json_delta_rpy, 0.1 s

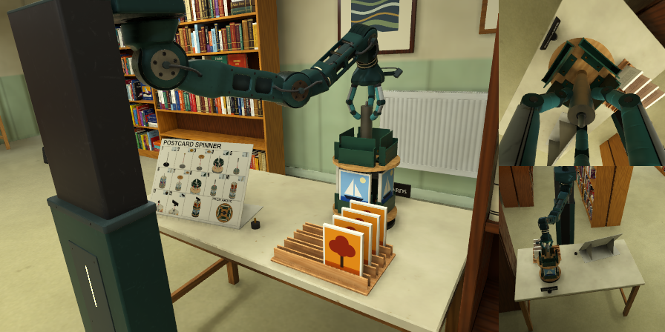R 668 -224 1086, 0 0 -100, -99 -14 0, 34, tips 0 -25 153, 22 13 152, -22 13 152. Base. Camera -429 -679 1333, 71 62 -32, 64 -77 -8

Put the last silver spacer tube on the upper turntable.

{"arm": {"grip": 0.33, "thumb": {"thumb_x": 0.0, "thumb_y": -4.7, "thumb_z": 0.0}, "index": {"index_x": 3.5, "index_y": 1.3, "index_z": 0.0}, "middle": {"middle_x": -3.3, "middle_y": 2.2, "middle_z": 0.0}}}
